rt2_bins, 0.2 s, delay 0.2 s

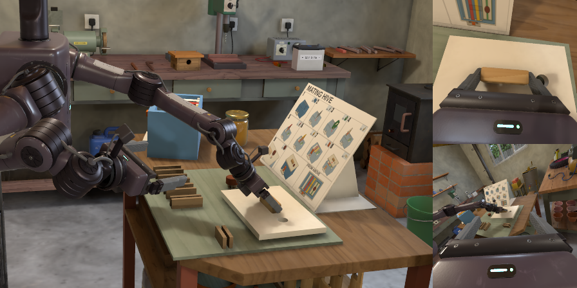R 322 -507 371, 76 63 -15, 56 -76 -34, 110. L 726 -9 55, 67 8 -74, 12 -99 0, 99. Base. Camera 176 -1636 792, 21 93 -31, 98 -21 5

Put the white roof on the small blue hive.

0 128 128 128 128 128 128 0 128 128 155 128 128 128 50 128 128 128
